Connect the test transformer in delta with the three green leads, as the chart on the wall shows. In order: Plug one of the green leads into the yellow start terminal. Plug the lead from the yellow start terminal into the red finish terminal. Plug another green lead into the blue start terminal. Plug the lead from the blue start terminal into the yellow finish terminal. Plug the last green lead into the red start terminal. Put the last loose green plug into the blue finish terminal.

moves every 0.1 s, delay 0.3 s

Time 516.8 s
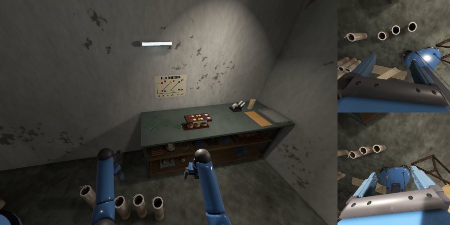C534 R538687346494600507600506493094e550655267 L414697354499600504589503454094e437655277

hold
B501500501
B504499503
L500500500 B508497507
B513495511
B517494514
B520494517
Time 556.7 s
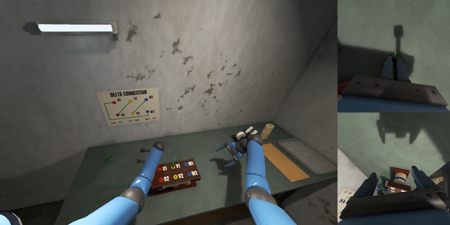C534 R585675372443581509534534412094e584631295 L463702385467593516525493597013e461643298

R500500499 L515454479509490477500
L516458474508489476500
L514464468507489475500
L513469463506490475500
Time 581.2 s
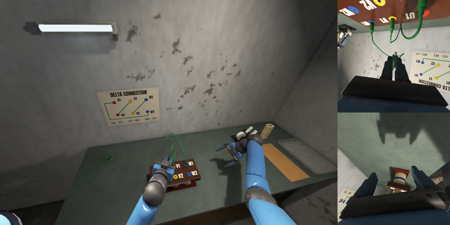C534 R585675372443581509534534412094e584632295 L503646347524531592404493528013e440661239

L505528485511499495500
L502528492509499495500
L500526496508499495500
L499520500506499497500
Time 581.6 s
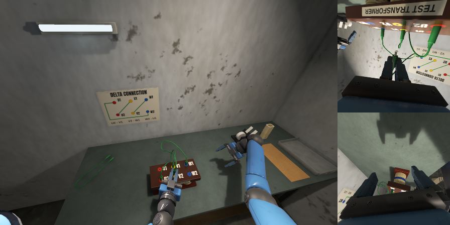C534 R585675372443581509534534412094e584632295 L508658337523509597403497523013e430659234

L500514503504500498500
L500508503502500498500
L499503502501500499500
hold
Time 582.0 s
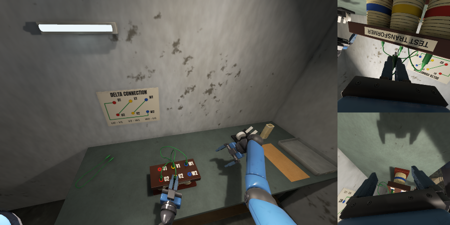C534 R585675372443581509534534412094e584632295 L508666337523501597403499523013e430659234

hold
hold
L502501505501499500500
L503503511
L503503513
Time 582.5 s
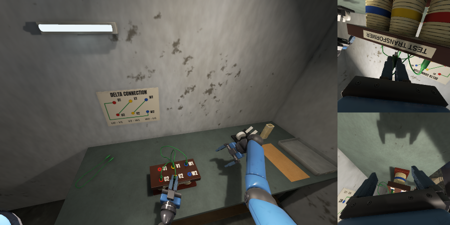C534 R585675372443581509534534412094e584632295 L508667338523500597403500523013e430659234

L502502511
L502502507
L501502504
L500505502499500500500
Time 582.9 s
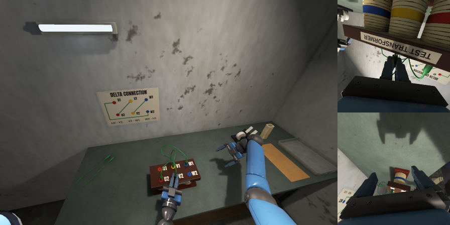C534 R585675372443581509534534412094e584632295 L509668342522499598402500522013e434660236

L500508500498500500500
L500509500497500501500
L500511501497500501500
L500513501497500501500
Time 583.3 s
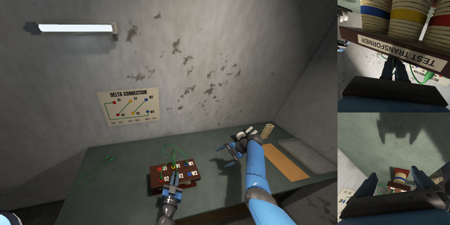C534 R585675372443581509534534412094e584632295 L510669344522499598402500522013e435660237

L500513501497500501500
hold
L499512501
hold
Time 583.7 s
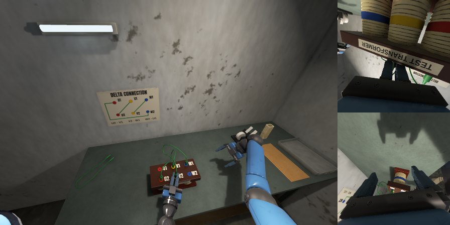C534 R586674372443581510534534412094e584632296 L510671345522501598402500522013e436660238

hold
L500511501
L500507500
L500503500
L500500500
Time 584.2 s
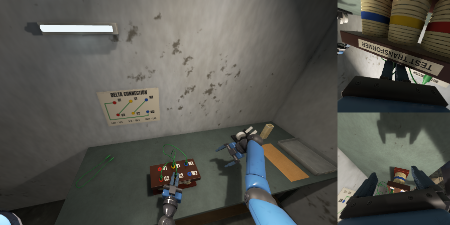C534 R585674372443581510534534412094e584632296 L510671345522501598402500522013e436660238

L500499499
L500498499
hold
hold
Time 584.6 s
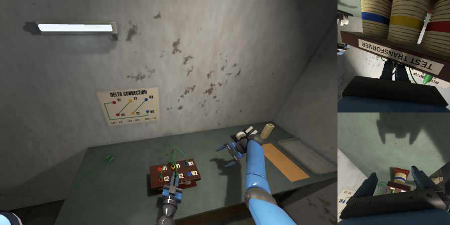C534 R585675372443581509534534412094e584632295 L510671344522504598402500522013e435660237

L500498499500500500523
hold
hold
hold
hold
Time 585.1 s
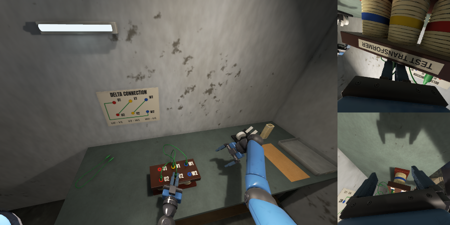C534 R585675372443581509534534412094e584632295 L510671344522504597402500522013e435660237

hold
hold
hold
L499500496499500498500
